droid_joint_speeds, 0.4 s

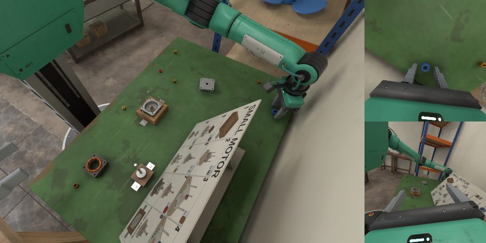R joints -16 52 21 129 -45 65 -88, 384 -259 278, 14 99 -7, 90 -10 42, 110. L joints 67 22 -56 38 -122 87 -139, 790 335 20, 0 0 -100, -50 86 0, 44. Torso joints 638. Base. Camera 706 -185 617, -27 42 -87, 84 54 0

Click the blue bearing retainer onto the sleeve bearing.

[0.00, 0.00, 0.00, 0.00, 0.00, 0.00, 0.00, 0.00, -0.02, 0.00, -0.01, -0.01, 0.00, -0.04, 0.00, 0.96, 0.000, 0.000, 0.000, 0.000]
